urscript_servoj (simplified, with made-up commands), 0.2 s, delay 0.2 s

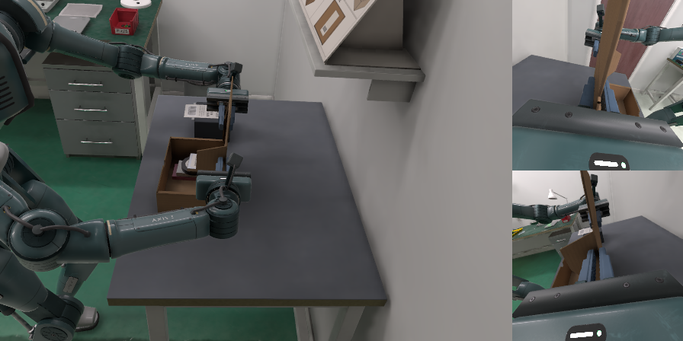R joints 64 30 -64 55 -34 69 -90, 589 -75 1001, 0 99 -16, 100 0 0, 9. L joints 57 25 -44 53 -52 78 -84, 589 85 1002, -2 -99 -16, -100 2 0, 13. Torso joints 400. Base. Camera 585 -843 1605, 8 78 -63, 100 -3 8
right: servoj([1.1088, 0.5241, -1.1105, 0.9627, -0.5895, 1.2026, -1.5729])
right: rq_move(235)
left: servoj([0.9946, 0.4387, -0.7593, 0.9265, -0.9106, 1.3554, -1.4651])
left: rq_move(226)
set_torso([0.400])
set_base([0.000, 0.000, 0.0000])

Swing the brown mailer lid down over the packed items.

right: servoj([1.1312, 0.4699, -1.1676, 0.9859, -0.5766, 1.1181, -1.5587])
right: rq_move(203)
left: servoj([0.9956, 0.4345, -0.7687, 0.9416, -0.9224, 1.3329, -1.4533])
left: rq_move(232)
set_base([0.000, 0.000, -0.0001])
